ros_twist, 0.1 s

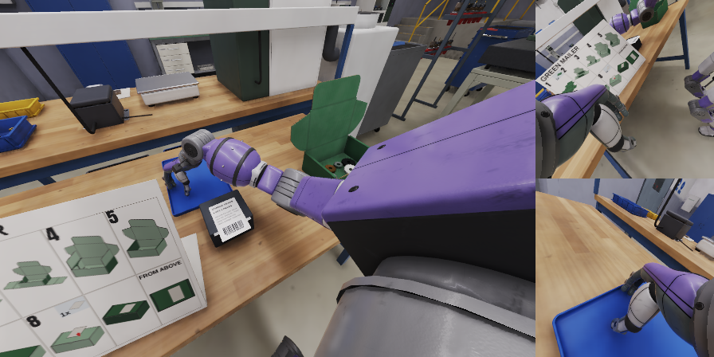R 651 -183 19, -1 19 -98, 98 22 3, 56, tips 16 12 124, 23 84 125, 6 83 125, -10 40 66. L 249 371 134, 0 0 -100, -57 82 0, 42, tips 15 -18 124, 21 -75 125, 4 -75 126, -13 -76 122. Base. Head -50 45. Camera 147 -62 484, 45 -54 -71, -77 -64 0

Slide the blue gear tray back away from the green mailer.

right_twist: {linear: {x: 0.115, y: 0.151, z: -0.001}, angular: {x: 0.00, y: 0.00, z: 0.00}}
right_gripper: {position: 0.059}
right_thumb: {thumb_x: -0.014, thumb_y: -0.013, thumb_z: 0.010}
right_index: {index_x: 0.000, index_y: 0.000, index_z: 0.000}
right_middle: {middle_x: 0.000, middle_y: 0.000, middle_z: 0.000}
right_ring: {ring_x: 0.000, ring_y: 0.000, ring_z: 0.000}
left_twist: {linear: {x: 0.000, y: 0.000, z: 0.000}, angular: {x: 0.00, y: 0.00, z: 0.00}}
left_gripper: {position: 0.042}
left_thumb: {thumb_x: 0.000, thumb_y: 0.000, thumb_z: 0.000}
left_index: {index_x: 0.000, index_y: 0.000, index_z: 0.000}
left_middle: {middle_x: 0.000, middle_y: 0.000, middle_z: 0.000}
left_ring: {ring_x: 0.000, ring_y: 0.000, ring_z: 0.000}
cmd_vel: {linear: {x: 0.000, y: 0.000}, angular: {z: 0.00}}
head: {pan: 0.00, tilt: 0.00}
